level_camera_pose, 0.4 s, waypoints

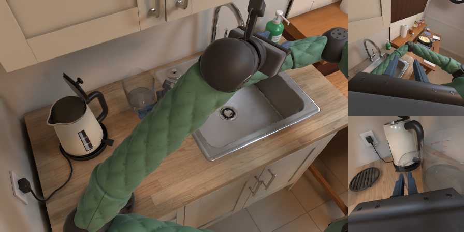R -121 898 634, -93 35 -16, -17 -1 99, 9. L 212 442 501, 61 37 70, 75 0 -66, 40. Camera 1930, -1 82 57, 100 1 0
R470724409407535484483499599009 L553611375561537570575500434040

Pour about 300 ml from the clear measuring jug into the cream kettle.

R464719393406534492490496599000
